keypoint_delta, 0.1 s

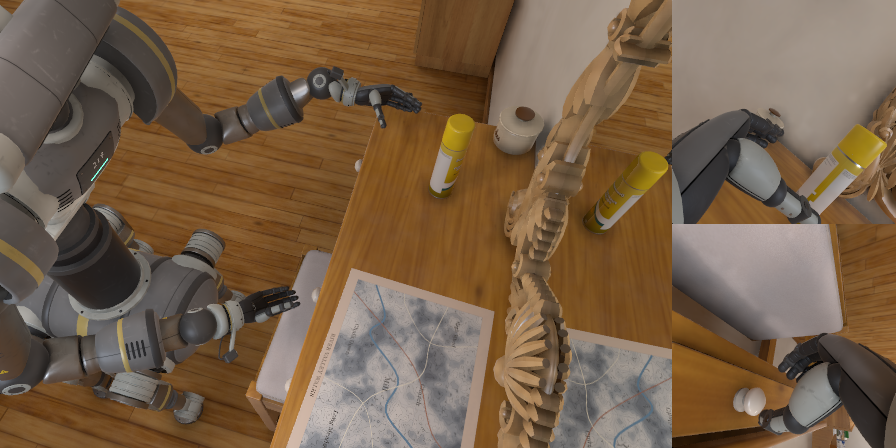R -93 920 402, 95 -25 19, 13 87 48, 45, tips 13 10 104, 18 68 105, 3 68 105, -10 69 102, -23 70 92. L 150 701 768, 56 19 -81, -83 9 -56, 81, tips 13 10 103, 18 -89 104, 3 -90 105, -11 -90 102, -24 -88 86. Camera 940, 0 83 56, 100 -1 0

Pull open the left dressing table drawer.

R505499501500496498501504502t500499500i500500500m500500500r500500500l499501501 L501501499500500500500500500t500497501i500503501m500504500r500504500l500503501
